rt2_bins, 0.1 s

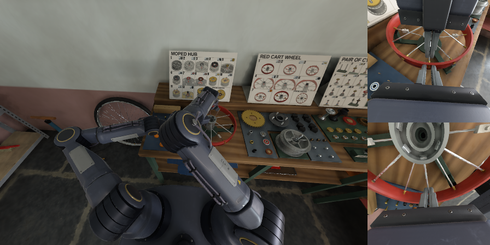R 481 -14 81, -15 25 -96, -86 -50 0, 2. L 454 31 80, 38 -65 -66, -86 -50 0, 12. Base. Head 5 52. Camera 48 8 680, 61 5 -79, 9 -100 0

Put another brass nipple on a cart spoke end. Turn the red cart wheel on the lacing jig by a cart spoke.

0 128 128 128 128 128 128 255 128 128 122 128 128 128 226 128 128 128 128 128
